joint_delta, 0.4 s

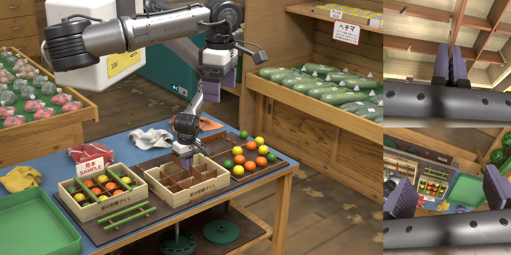R joints 117 51 -103 93 107 -97 42, 537 -313 608, 0 0 -100, 0 -100 0, 94. L joints 36 38 -96 117 33 -78 58, 250 130 99, 0 0 -100, -50 -87 0, 3. Torso joints 564. Base. Camera 901 -1306 1019, -36 82 -44, 92 40 0

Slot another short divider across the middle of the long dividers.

L491495498476493517493497 B500500500
